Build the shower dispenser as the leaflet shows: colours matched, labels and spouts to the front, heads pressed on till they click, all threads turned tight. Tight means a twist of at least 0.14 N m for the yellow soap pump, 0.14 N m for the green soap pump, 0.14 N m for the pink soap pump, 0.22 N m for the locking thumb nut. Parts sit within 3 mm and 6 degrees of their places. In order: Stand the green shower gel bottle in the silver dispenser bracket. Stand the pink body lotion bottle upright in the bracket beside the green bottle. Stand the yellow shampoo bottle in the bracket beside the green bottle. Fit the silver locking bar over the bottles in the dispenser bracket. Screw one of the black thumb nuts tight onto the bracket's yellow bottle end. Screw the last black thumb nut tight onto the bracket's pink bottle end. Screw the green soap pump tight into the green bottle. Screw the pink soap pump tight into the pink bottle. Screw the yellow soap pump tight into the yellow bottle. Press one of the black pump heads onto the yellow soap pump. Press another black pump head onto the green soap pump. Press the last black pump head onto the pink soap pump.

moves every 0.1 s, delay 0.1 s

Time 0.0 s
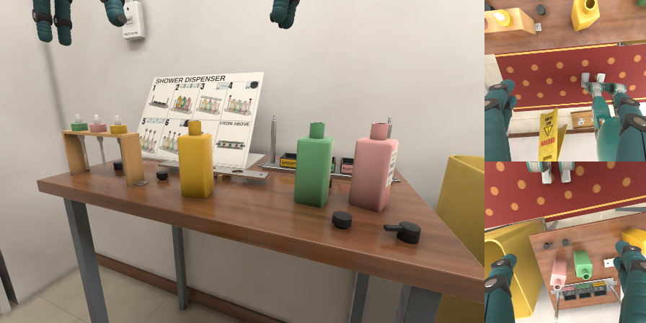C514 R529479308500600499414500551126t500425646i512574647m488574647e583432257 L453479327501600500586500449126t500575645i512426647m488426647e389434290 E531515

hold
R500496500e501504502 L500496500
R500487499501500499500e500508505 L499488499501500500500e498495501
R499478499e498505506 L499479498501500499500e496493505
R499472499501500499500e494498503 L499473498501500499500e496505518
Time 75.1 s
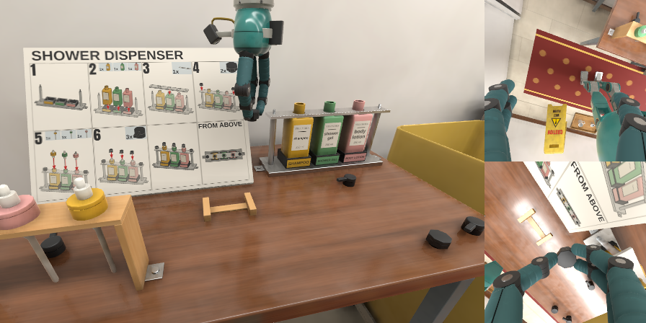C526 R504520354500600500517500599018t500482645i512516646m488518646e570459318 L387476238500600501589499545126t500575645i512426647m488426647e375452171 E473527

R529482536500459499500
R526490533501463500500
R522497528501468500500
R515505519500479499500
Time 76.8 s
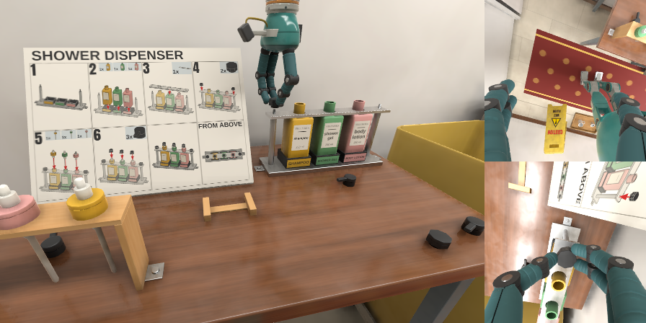C526 R514522370500600500454500589018t500482645i512516646m488518646e569462318 L387476238500600501589500545126t500575645i512426647m488426647e375452171 E473527

R500505500
R500505500
R500505500
R500504500
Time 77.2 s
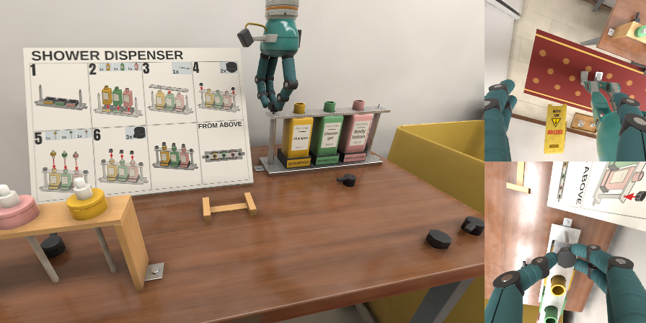C526 R514524370500600500454500589018t500482645i512516646m488518646e569463318 L387476238500600501589499545126t500575645i512426647m488426647e375452171 E473527

hold
hold
hold
R500502500499513500500
R500502500499528500500
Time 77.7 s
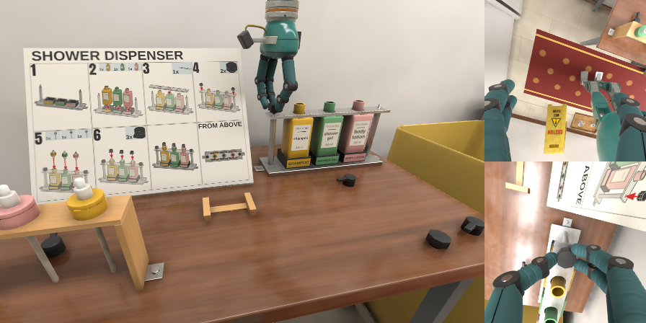C526 R514524370499600500461500592018t500482645i512516646m488518646e569463318 L387476238500600501589500545126t500575645i512426647m488426647e375452171 E473527

R499502501499542500500
R499502501499552500500e498496500
R500502501500556500500
R500502501500557500500
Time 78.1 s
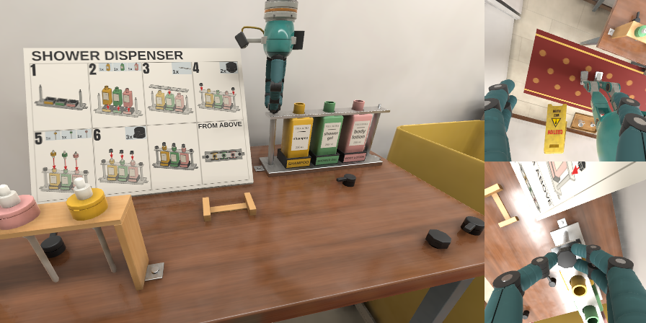C526 R514524370500600500531500595018t500482645i512516646m488518646e568462318 L386476238500600501589499545126t500575645i512426647m488426647e375452171 E473527

R500502501499557500500
R500502501499557500500
R500502501499556500500
R501502501499557501500
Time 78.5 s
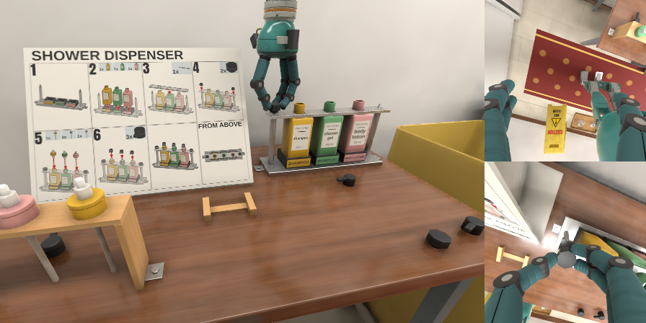C526 R514524371500600500591500541018t500482645i512516646m488518646e567462318 L387476238500600501589500545126t500575645i512426647m488426647e375452171 E473527

R501502500500557501500
R501502500499557500500
R501502500499557500500
R501502500499557500500
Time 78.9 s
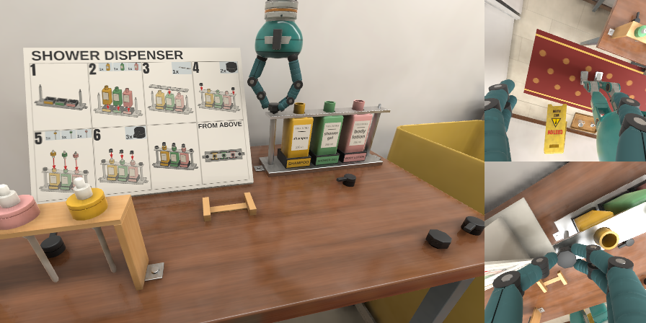C526 R514524371500600500591500459018t500482645i512516646m488518646e568461318 L386476238500600501589500545126t500575645i512426647m488426647e375452171 E473527

R501502500499557500500
R501502499499558500500
R501502499499557500500
R501502499499556500500
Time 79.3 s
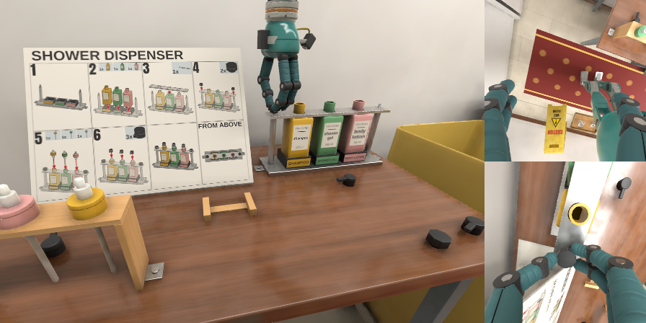C526 R515524371500600500529500404018t500482645i512516646m488518646e568461318 L387476238500600501589500545126t500575645i512426647m488426647e375452171 E473527

R501502499500556500500
R500502499500557500500
R500502499499558501500e501496500
R500502499499557501500
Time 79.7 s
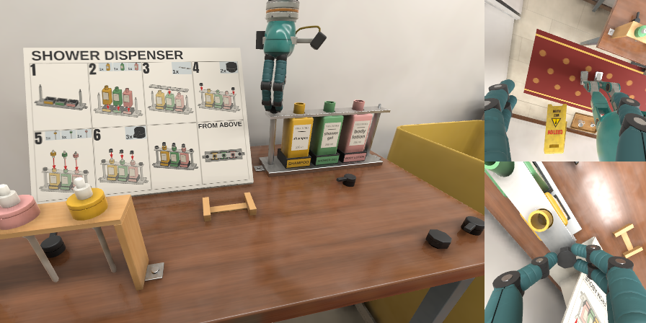C526 R515525371500600500448500414018t500482645i512516646m488518646e568460318 L387476238500600501589500545126t500575645i512426647m488426647e375452171 E473527

R500502499499557500500
R499502499499557500500
R499502499500556500500
R499502499500556500500
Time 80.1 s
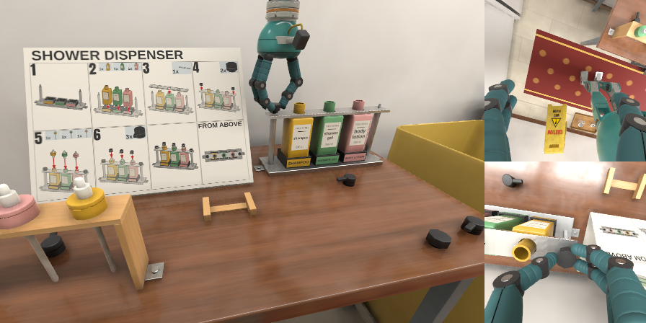C526 R515524370500600500402500481018t500482645i512516646m488518646e568459318 L387476238500600501589500545126t500575645i512426647m488426647e375451171 E473527

R499502499499549500500
R499502499499539501500
R499502500500523501500
R500502500500509500500
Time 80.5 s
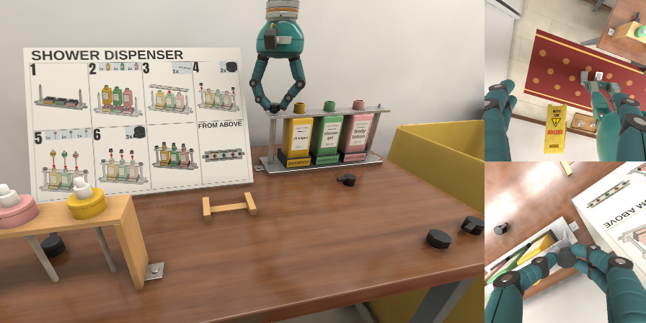C526 R515524370499600500407499537018t500482645i512516646m488518646e569458318 L387476238500600501589500545126t500575645i512426647m488426647e375451171 E473527

hold
hold
Rt500507497i500494498m500494498
R500502500500499500500t500501500i500499500m500500501
R500502500500496500500t500499500i500502500m500501500
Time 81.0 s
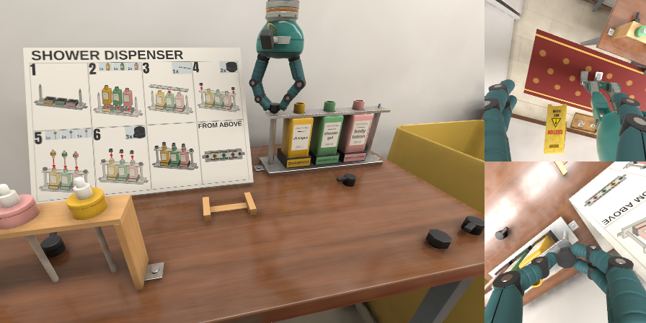C526 R515524370500600500407500538019t500481645i512516646m488518646e568458318 L387476238500600501589500545126t500575645i512426647m488426647e375451171 E473527

R500502500500492500500t500498500i500503500m500503500
R501502501500483500500t500497500i500504500m500504500
R501501501500472500500t500496500i500504500m500504500
R500499501500459500500m500502500
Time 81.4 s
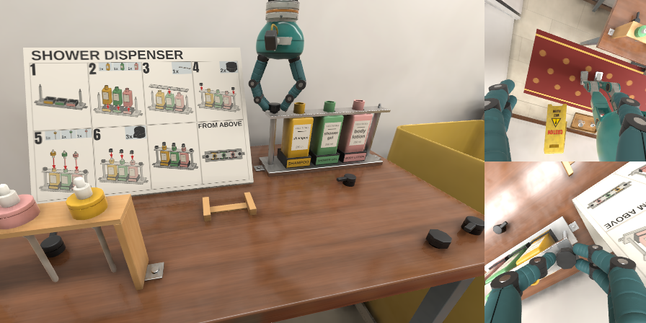C526 R515525370500600500402500519025t500478645i512519647m488522646e569459318 L387476238500600501589500545126t500575645i512426647m488426647e375451171 E473527

R500499501501449500500i500504500
R500500501501444499500
R500500501501443499500t500499500m500501500
R499500501500443500500
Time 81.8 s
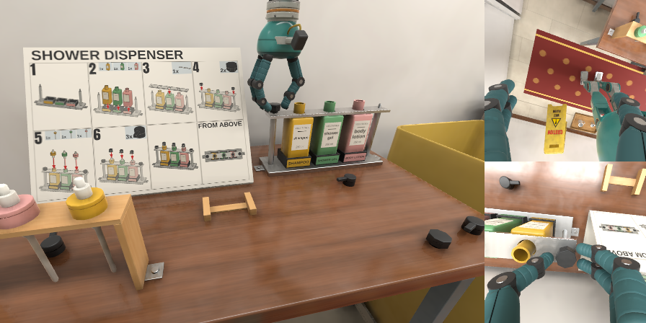C526 R515525371500600500416500446030t500476645i512523647m488523646e568460318 L387476238500600501589500545126t500575645i512426647m488426647e375451171 E473527

R499500500500443500500
R499501500501443500500
R500501500501444499500
R500500500501443499500
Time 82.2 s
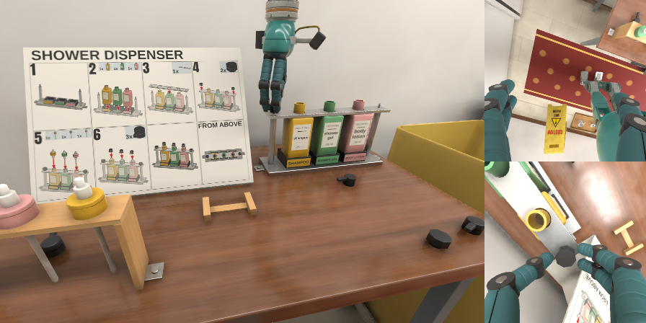C526 R515525371500600500495500400032t500475645i512524647m488524646e568461318 L387476238500600501589500545126t500575645i512426647m488426647e375451171 E473527

R499500500501443500500
R499500500500443500500e499498500
R500500500500444500500
R499500500501444500500
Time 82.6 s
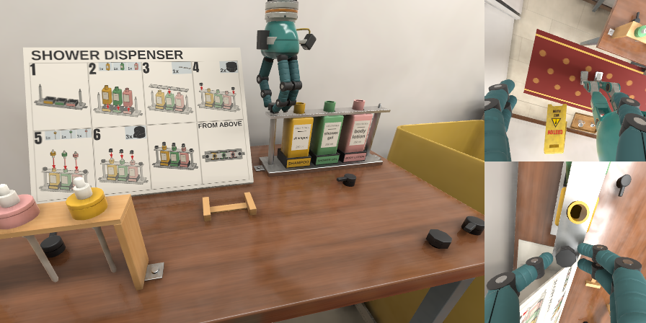C526 R514525371500600500564500423032t500475645i512524647m488524646e568461318 L387476238500600501589499545126t500575645i512426647m488426647e375451171 E473527

R500501499501443499500
R500500499501443499500
R500500499500444500500
R500500500500443500500
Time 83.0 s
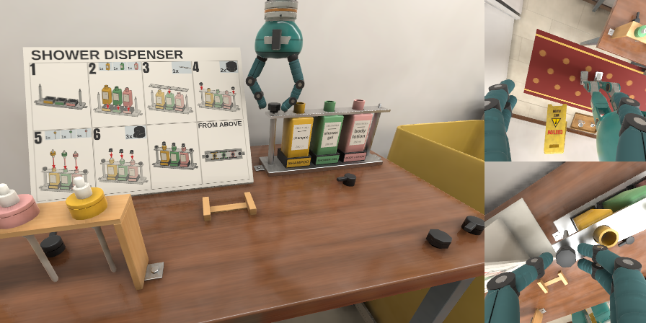C526 R514524371500600500600500497032t500475645i512524647m488524646e568461318 L387476238500600501589500545126t500575645i512426647m488426647e375451171 E473527

R500501500501443500500
R500500499501444500500
R501500499500443500500
R501500500500443499500
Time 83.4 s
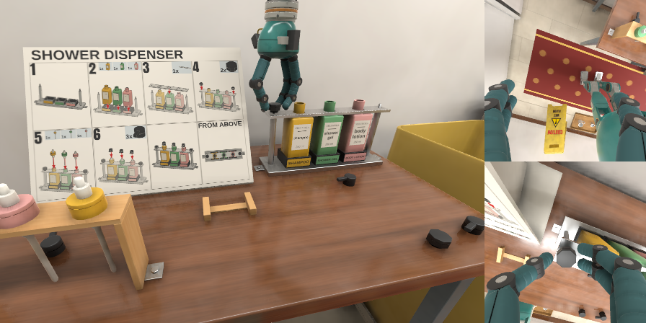C526 R514524370499600500568500574032t500475645i512524647m488524646e569462318 L387476238500600501589500545126t500575645i512426647m488426647e375451171 E473527

R501501500501443499500
R500500500501443500500
R500500500500445500500
R501500500500452500500
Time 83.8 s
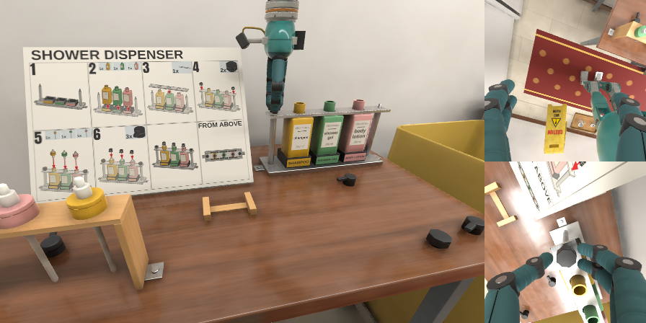C526 R515524370500600500490500599032t500475645i512524647m488524646e569463318 L387476238500600501589500545126t500575645i512426647m488426647e375451171 E473527

R500500500500461500500
R500500500500478500500
R500500500500492500500
hold
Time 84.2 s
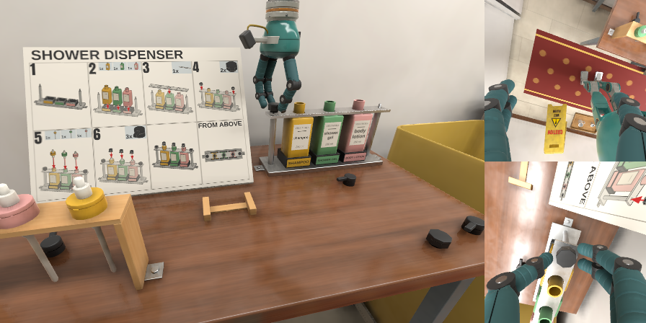C526 R515525370500600500446500584032t500475645i512524647m488524646e569463318 L387476238500600501589500545126t500575645i512426647m488426647e375451171 E473527

hold
Rt500504500i500496500m500496500
Ri500495500m500495500
Rt500504500i500495500
Rt500504500i500495500m500495500
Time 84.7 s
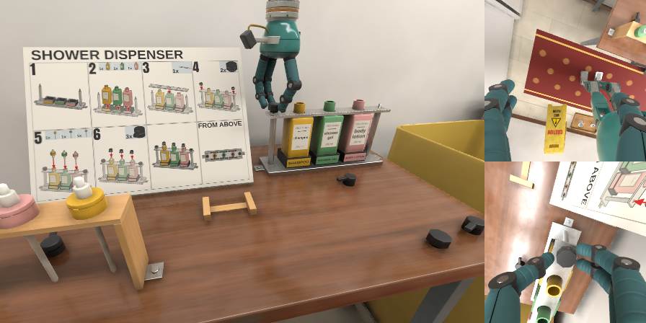C526 R515525370499600500446500584025t500478645i512521647m488521646e569463318 L387476238500600501589500545126t500575645i512426647m488426647e375451171 E473527

Rt500504500i500495500m500495500
Rt500499500i500499500m500499500
Rt500506498i500495498m500496498
Rt500513495i500490496m500491496
R500501500500503500500t500518493i500486495m500487495
R500500500500514500500t500517493i500487495
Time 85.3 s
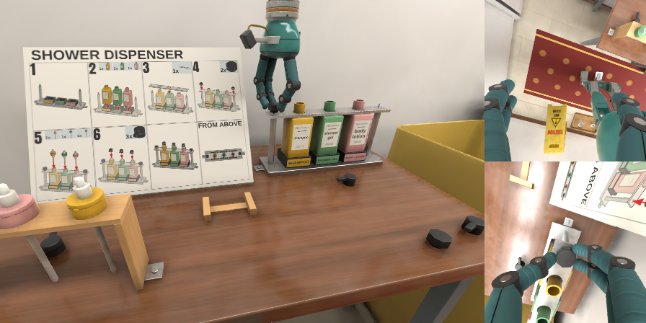C526 R515525370500600500446500584019t500481645i512517646m488518646e569463318 L387476238500600501589500545126t500575645i512426647m488426647e375451171 E473527

R500500500500527500500t500517493i500486495m500487496
R500500500500541500500e499496499
R500500500500552500500
R499500500499557500500
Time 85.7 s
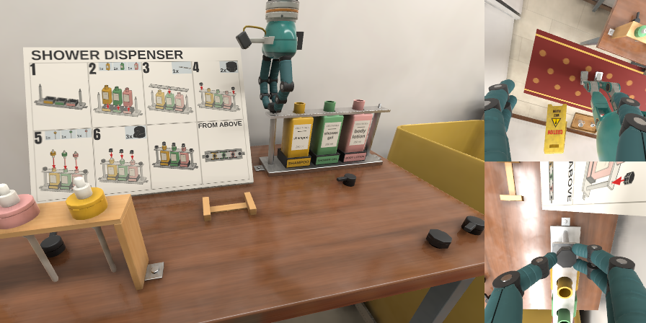C526 R514524370500600500491500600018t500482645i512517646m488517646e569462318 L387475238500600501589499545126t500575645i512426647m488426647e375451171 E473527

R500501500499558500500
R500500500500557500500
R500500500500558501500
R500500500499558501500
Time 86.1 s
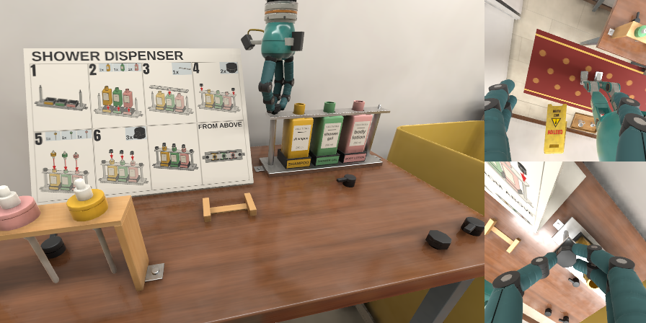C527 R517532367500600500570500572018t500482645i512517646m488517646e570469314 L388483235500600501589499545126t500575645i512426647m488426647e376459169 E473527

R500500500499558500500
R500500500499557500500
R500500500500557500500
R500500500500558500500
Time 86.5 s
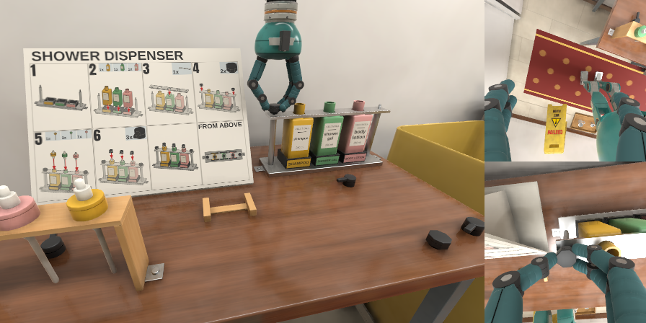C527 R517532367500600500600500494018t500482645i512517646m488517646e570469314 L388483235500600501589500545126t500575645i512426647m488426647e376459169 E473527

R500500500499558501500
R501501500499558501500e501496500
R501501500499557500500
R501500500499557500500
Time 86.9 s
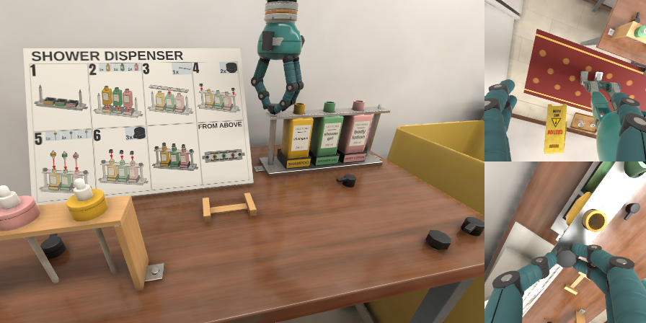C527 R517532367500600500560500420018t500482645i512517646m488517646e570468314 L388483235500600501589500545126t500575645i512426647m488426647e376459169 E473527

R500500500500558500500
R500501499500558500500
R501500499500557500500
R501500499499558501500
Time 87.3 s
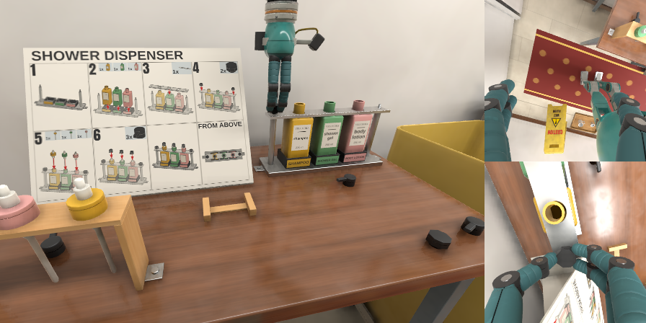C526 R515525371500600500479500402018t500482645i512517646m488517646e568460318 L387476238500600501589500545126t500575645i512426647m488426647e375452171 E473527

R500501499499558501500
R500501499499557500500
R500501499499557500500
R500501499499557500500
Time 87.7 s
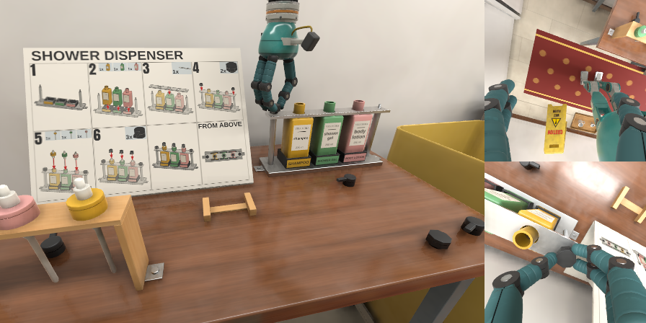C526 R515525371500600500412500452018t500482645i512517646m488517646e568460318 L387476238500600501589500545126t500575645i512426647m488426647e375452171 E473527

R500500499500556500500
R500501499500549500500
R500501500500539500500
R500500500500523500500
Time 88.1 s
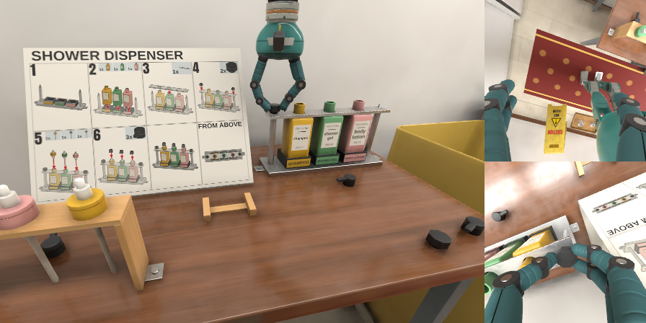C526 R515525370500600500404500526018t500482645i512517646m488517646e568459318 L387476238500600501589500545126t500575645i512426647m488426647e375452171 E473527

R500500500500508500500
hold
hold
Rt500509497i500493498m500493498
R500501500500499500500t500499500i500499500m500499500
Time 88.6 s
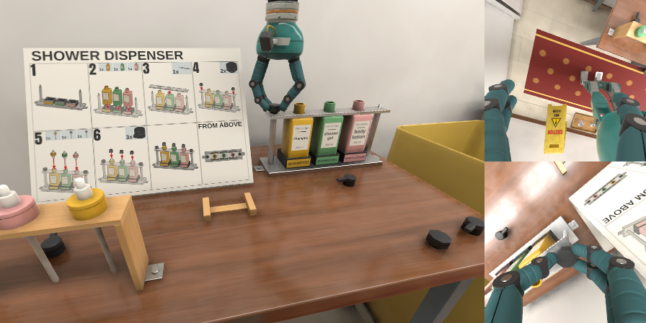C526 R515525370500600500408500539018t500482645i512517646m488517646e568459318 L387476238500600501589499545126t500575645i512426647m488426647e375452171 E473527

R500501500500497500500t500498500i500501500m500501500
R500501500500492500500t500498500i500503500m500503500
R500501500500482500500t500497500i500504500m500504500
R500500500500470500500t500497500i500504500m500504500
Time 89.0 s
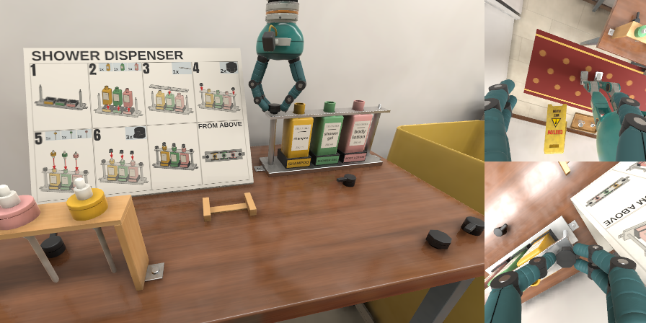C526 R515525370500600500403500526024t500478645i512520647m488520647e568460318 L387476238500600501589500545126t500575645i512426647m488426647e375452171 E473527

R500499501500456500500e499498500
R500500501500446500500i500503500m500502500
R500500500501441500500t500499500
R500500500501440500500m500501500
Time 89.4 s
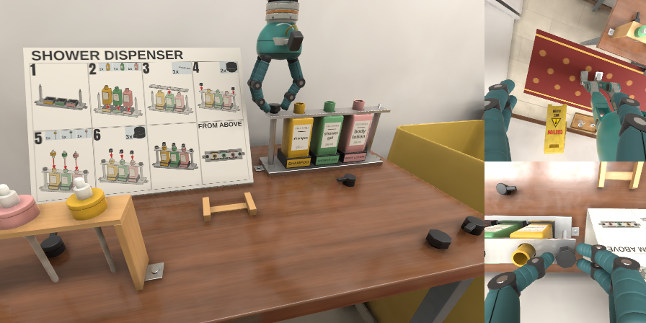C526 R515525371500600500412500453030t500476645i512523647m488523647e568460318 L386476238500600501589500545126t500575645i512426647m488426647e375451171 E473527

R500500501501440500500t500499500
R499500501501440499500
R499500500501440499500
R499500500500440500500
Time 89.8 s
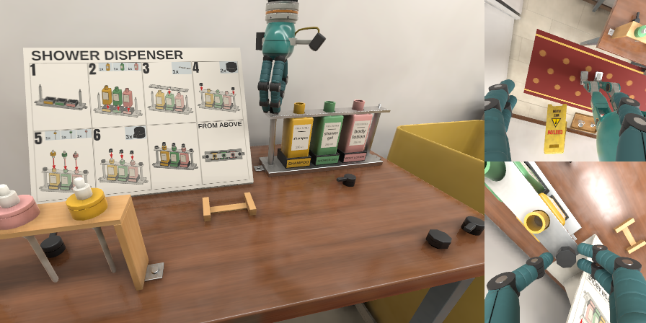C526 R514525371500600500482500402031t500475645i512524647m488524647e568460318 L386476238500600501589500545126t500575645i512426647m488426647e375451171 E473527

R500501500500440500500
R500501500501440500500
R499500500501440500500
R499499500501440500500
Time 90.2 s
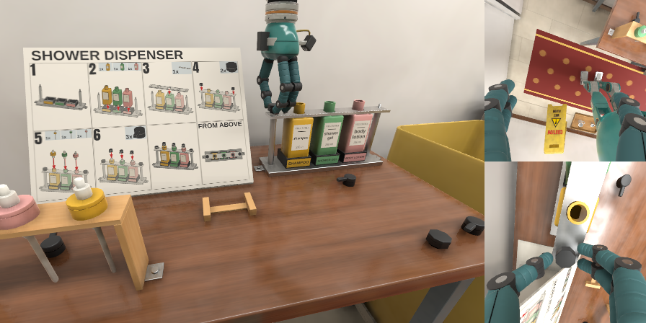C526 R514525371499600500565500424031t500475645i512524647m488524647e568462318 L387476238500600501589500545126t500575645i512426647m488426647e375451171 E473527

R499500499501440499500
R500501499501440499500
R500500499500440500500
R500500500500440500500
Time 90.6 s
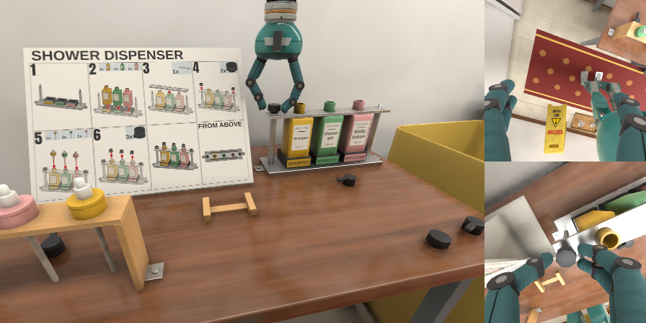C526 R514525370500600500600500504031t500475645i512524647m488524647e568462318 L387476238500600501589500545126t500575645i512426647m488426647e375452171 E473527

R500500500501440500500
R501501499501440500500
R501500500501440500500e501497500
R500500500501440500500
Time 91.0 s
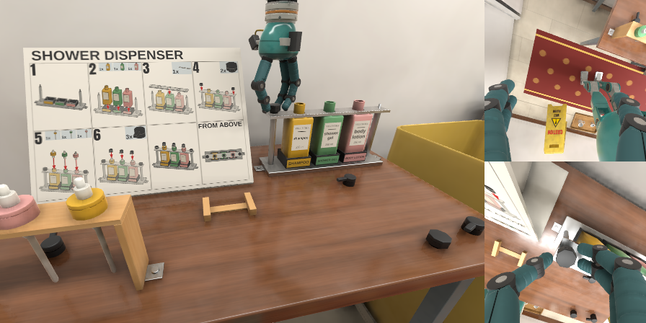C526 R514525370500600500559500581031t500475645i512524647m488524647e569462318 L387476238500600501589500545126t500575645i512426647m488426647e375451171 E473527

R500499500501441499500
R501501499500442499500
R501500500500449500500
R501500500500459500500
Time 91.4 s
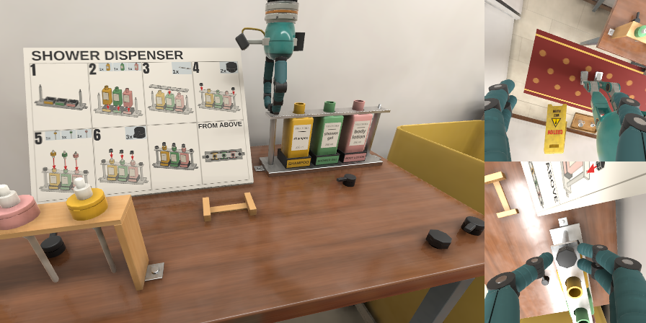C526 R515525370500600500479500598031t500475645i512524647m488524647e569463318 L387476238500600501589499545126t500575645i512426647m488426647e375452171 E473527

R500500500500476500500
hold
hold
hold
